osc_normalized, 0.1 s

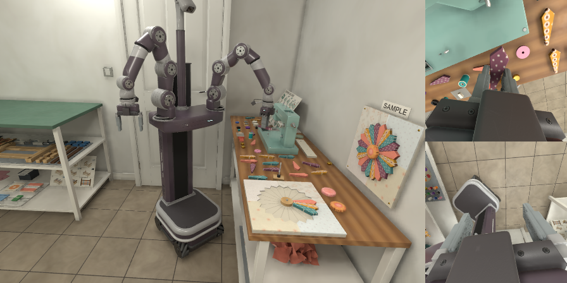R 93 -393 196, 0 0 -100, -56 -83 0, 94. L 350 349 149, -1 0 -100, 29 -96 0, 24. Base. Camera 1178 -735 576, -72 58 -38, 62 78 3

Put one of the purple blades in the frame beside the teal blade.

[-0.007, 0.006, 0.003, 0.000, 0.000, 0.000, -1.00, -0.006, 0.006, 0.000, -0.003, -0.004, 0.000, 0.61, 0.040, -0.028, -0.013]
